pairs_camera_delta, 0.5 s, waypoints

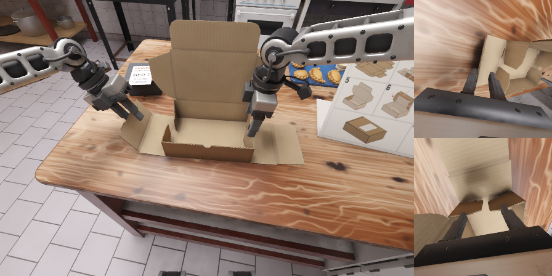R 123 -48 537, -9 59 80, -10 80 -60, 75. L -211 -60 563, 47 58 66, 88 -23 -42, 26. Base. Head 0 52. Camera 473, 0 -62 -78

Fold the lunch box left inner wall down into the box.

R: position x=+4 y=+18 z=+16 rotation rx=-2.3 ry=+0.6 rz=-0.9 grip=+3 | L: position x=-7 y=+2 z=+6 rotation rx=+0.3 ry=-4.0 rz=+3.2 grip=-26 | base forward=+0 left=+0 turn_left=+0.0 | head pan=+0.0 tilt=-0.1
